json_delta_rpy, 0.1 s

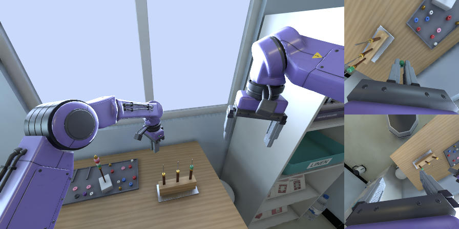R 478 -100 448, 0 0 -100, 0 100 0, 94. L 614 227 203, 1 0 -100, 53 85 0, 14. Base. Camera 138 22 699, 83 21 -51, 24 -97 0

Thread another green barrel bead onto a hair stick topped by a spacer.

{"left": {"position": {"x": -8.6, "y": -19.9, "z": 8.0}, "grip": 0.00}}
